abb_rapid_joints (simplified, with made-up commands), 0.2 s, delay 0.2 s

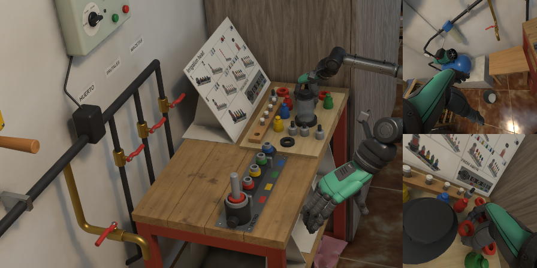R joints -9 35 33 89 25 -59 22, 378 -634 791, 3 0 -100, 70 -72 2, 37, tips 15 20 125, 24 72 126, 7 72 126, -10 40 66, -21 39 60. L joints 55 86 -36 132 67 -81 55, 428 305 1075, 0 0 -100, -99 -17 0, 96, tips 15 12 123, 21 -106 124, 4 -106 125, -13 -107 122, -28 -104 102. Torso joints 283. Base. Camera 594 1346 1970, 7 -84 -54, -99 -1 -11
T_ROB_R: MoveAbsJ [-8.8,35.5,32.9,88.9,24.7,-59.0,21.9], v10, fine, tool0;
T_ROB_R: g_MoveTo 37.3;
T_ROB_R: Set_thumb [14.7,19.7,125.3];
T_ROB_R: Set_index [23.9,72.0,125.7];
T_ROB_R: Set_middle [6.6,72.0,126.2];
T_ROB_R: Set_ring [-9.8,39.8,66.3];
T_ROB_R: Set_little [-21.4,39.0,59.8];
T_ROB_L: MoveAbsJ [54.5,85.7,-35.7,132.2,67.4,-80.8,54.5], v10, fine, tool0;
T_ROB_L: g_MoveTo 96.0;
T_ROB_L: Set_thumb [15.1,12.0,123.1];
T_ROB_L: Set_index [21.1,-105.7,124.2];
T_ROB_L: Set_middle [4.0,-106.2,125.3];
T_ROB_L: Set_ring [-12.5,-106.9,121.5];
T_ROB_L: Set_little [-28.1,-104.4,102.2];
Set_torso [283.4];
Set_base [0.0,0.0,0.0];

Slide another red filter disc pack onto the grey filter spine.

T_ROB_R: MoveAbsJ [-9.2,35.8,33.6,90.0,25.1,-60.1,21.9], v40, fine, tool0;
T_ROB_R: g_MoveTo 20.2;
T_ROB_R: Set_thumb [15.9,34.6,121.7];
T_ROB_R: Set_index [23.4,63.6,124.2];
T_ROB_R: Set_middle [6.5,63.5,123.4];
T_ROB_R: Set_ring [-9.8,40.3,61.6];
T_ROB_R: Set_little [-20.4,40.0,55.1];
T_ROB_L: MoveAbsJ [54.5,85.8,-35.7,132.2,67.4,-80.8,54.5], v10, fine, tool0;
